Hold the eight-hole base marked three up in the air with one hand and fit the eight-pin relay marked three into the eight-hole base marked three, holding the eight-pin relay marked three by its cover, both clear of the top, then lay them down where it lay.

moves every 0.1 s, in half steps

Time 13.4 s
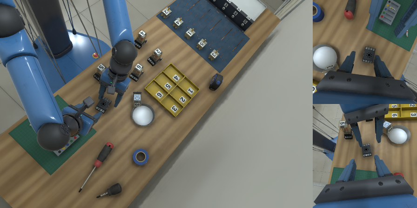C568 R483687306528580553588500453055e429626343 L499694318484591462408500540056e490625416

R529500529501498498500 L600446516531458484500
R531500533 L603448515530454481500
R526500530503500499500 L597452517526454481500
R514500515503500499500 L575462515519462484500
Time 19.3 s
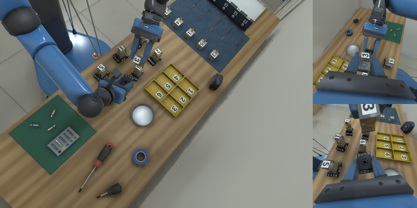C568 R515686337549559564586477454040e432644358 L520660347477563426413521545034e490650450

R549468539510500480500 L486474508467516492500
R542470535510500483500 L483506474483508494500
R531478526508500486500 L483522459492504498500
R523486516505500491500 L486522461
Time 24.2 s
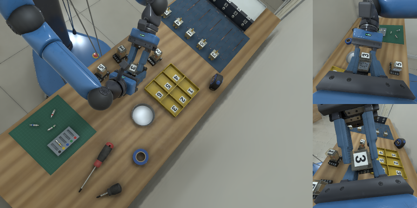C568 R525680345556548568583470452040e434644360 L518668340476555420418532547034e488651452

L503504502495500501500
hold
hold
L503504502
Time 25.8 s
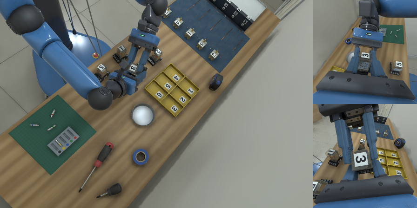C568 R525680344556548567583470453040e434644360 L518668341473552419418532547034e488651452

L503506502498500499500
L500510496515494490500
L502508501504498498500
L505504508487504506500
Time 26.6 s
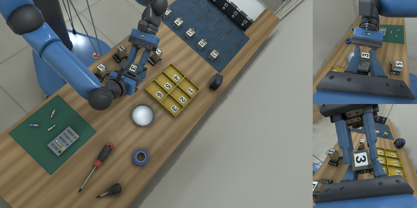C568 R525680344556548567583470453040e434644360 L518668341473552419418532547034e488651452

L503506502498500499500
L500510496515494490500
L503506499505498496500
L505504508487504506500
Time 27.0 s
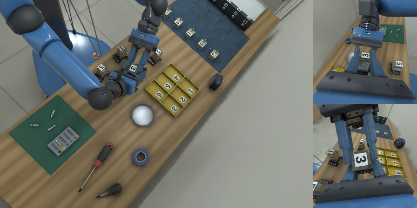C568 R525680344556548567583470452040e434644360 L518668340474552419418532547034e488651452

L503506502497500501500
L500510496515492490500
L500508496511496493500
L503504502497500501500
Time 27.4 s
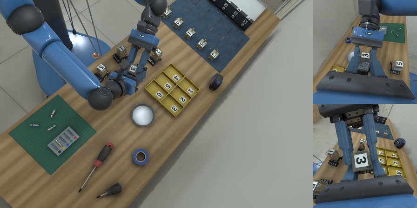C568 R525680344556548567583470452040e434644360 L518669340475555420418532547034e488651452

L504504505493500503500
L504504505497500501500
hold
hold
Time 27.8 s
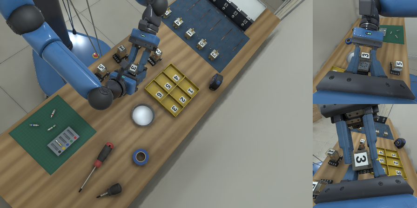C568 R525680345556548567583470453040e434644360 L518668341474552419417532547034e488651453

L503504502497500501500
L502504504495502501500
L502506501502498497500
L499508497511494493500
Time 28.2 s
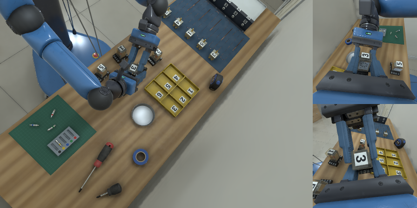C568 R525680345556548568583470453040e434644360 L518668341474553419417532547034e488651453

L503506499504498498500
L504504505491502504500
L503506502498500499500
L501506498511496493500
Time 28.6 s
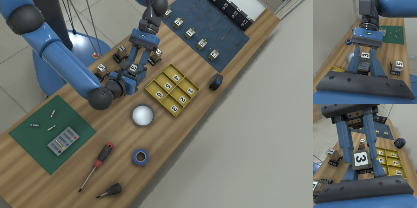C568 R525680345556548568583470453040e434644360 L518669341474553419418532547034e488651453

L501506498508496495500
L502504501498500499500
L502500501497500501500
L500498500
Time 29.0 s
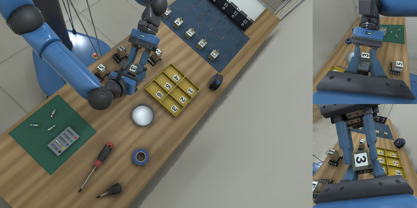C568 R525680344556548567583470453040e434644360 L518668340475553419418532547034e488651453

L500496500500500500500
L498494499
L497492498
L495488497
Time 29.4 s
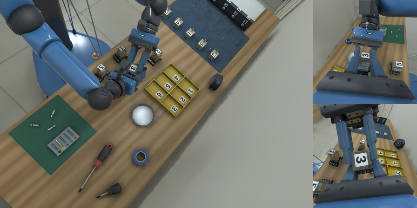C568 R524679344556547568583470453040e434644360 L518668340475554420418532547034e488651452

hold
L496492500499500502500
hold
hold
L500498500
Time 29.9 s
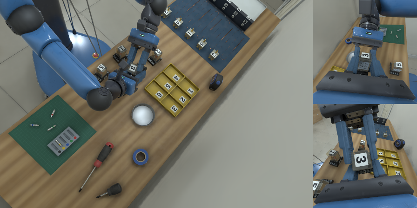C568 R524679344556547568583470453040e434644360 L518667340475554420418532547034e488651452

L502502501500500500516
L502502501
hold
hold
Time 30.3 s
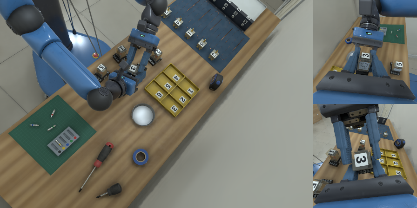C568 R524680344556547568583470453040e434644360 L518668340475554420418532547050e488651452

L499500502
hold
hold
hold
R492514490497504512500 L503492511
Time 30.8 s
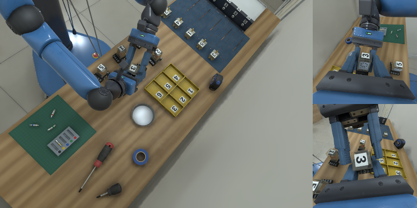C568 R524680344556547568583470453040e434644360 L518668340475554420418532547050e488651452

R482532480494510525500 L507484523
R475544471491518534500 L510480534
R470554465487524541500 L513476541
R467556461484526542500 L516474543
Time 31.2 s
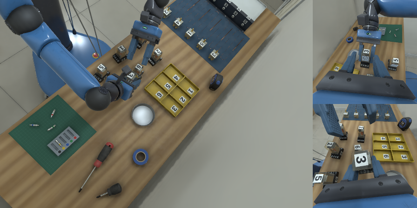C568 R519689338550565558582487444040e433644360 L520664347476554420417532546050e487652455

R469556463483524539500 L517474545
R477558472488518528500 L521474550
R486556485492512516500 L525474552
R492546493 L522476548
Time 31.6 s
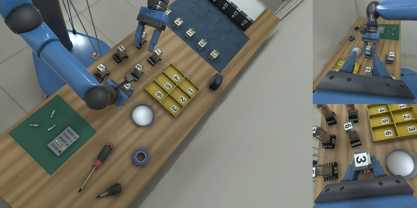C568 R514702332542579545574499433040e433645361 L525658358476554419417532546050e486652459

R498536499499502502500 L519482542
R500526500 L515486530
R500516500 L511490521
R500508500 L505494510
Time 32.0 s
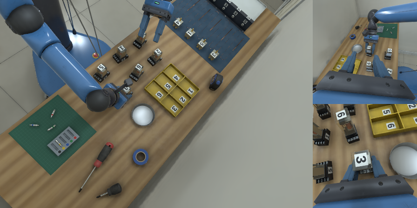C568 R514708332541580544574499432040e434644360 L529655365476554420417532547050e486652460

hold
hold
hold
hold
R500500500
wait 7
R500498500500500500516
R500500500
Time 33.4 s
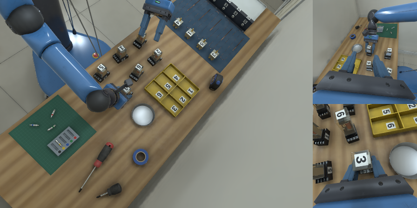C568 R514708332541580544574499432040e434644360 L529654365475554420418532547050e486652460

hold
hold
hold
hold
hold
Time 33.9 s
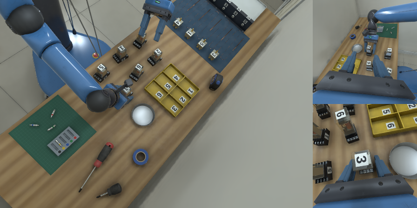C568 R514709332541580544574499432056e434644360 L529654365475554420418532547050e486652460

R492488493
R482472484
R475454476
R473442472
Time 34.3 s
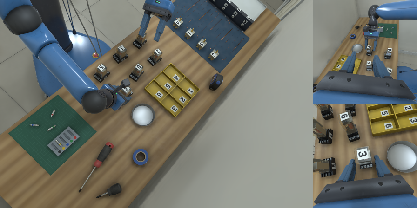C568 R511703329541580544574499432056e432645360 L529654365475554420418532547050e486652460

R472434469
R470430468
R474436473
R481450481
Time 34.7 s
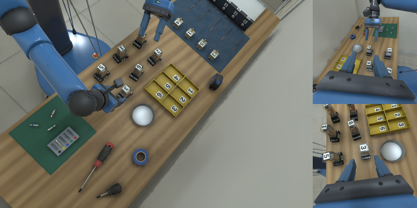C568 R504688322541580544573499432056e429645358 L529654365475554420418532547050e486652460

R488470488
R498488496
hold
R500500500
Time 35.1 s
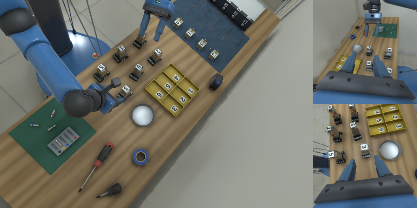C568 R503684321541580544574499432056e429644357 L529654365475554420418532547050e486652460

hold
hold
hold
hold
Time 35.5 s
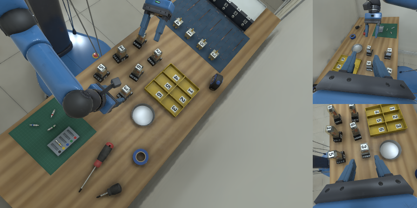C568 R503684320541580544574499432056e429644357 L529654365475554420418532547050e486652460

hold
hold
hold
hold
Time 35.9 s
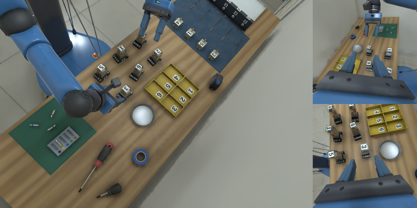C568 R503684320541580544574499432056e429644357 L529654365475554420418532547050e486652460

done
